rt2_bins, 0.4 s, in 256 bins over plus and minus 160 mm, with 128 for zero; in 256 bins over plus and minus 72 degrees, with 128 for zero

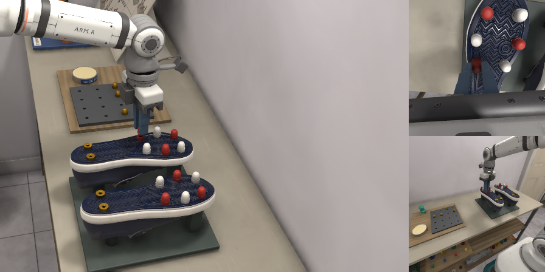R 513 75 950, 0 -1 -100, 21 -98 1, 14. Base. Camera 281 -868 1663, 30 74 -60, 95 -31 10

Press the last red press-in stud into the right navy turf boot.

0 128 128 116 128 128 128 255 128 128 128
